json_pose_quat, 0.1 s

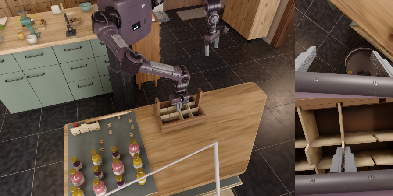R 500 -93 77, 0 0 -100, -57 -82 0, 3. L 474 314 282, 17 -1 -99, -3 -100 0, 110. Base. Camera 947 -859 1070, -48 52 -71, 77 64 -5
{"right": {"position": [0.500, -0.093, 0.077], "rotation": [0.000, 0.954, -0.301, 0.001], "gripper": 0.003}, "left": {"position": [0.474, 0.314, 0.282], "rotation": [0.002, 0.996, -0.017, 0.085], "gripper": 0.110}, "base": [0.000, 0.000, 0.000]}

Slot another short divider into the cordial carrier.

{"right": {"position": [0.500, -0.093, 0.078], "gripper": 0.026}}
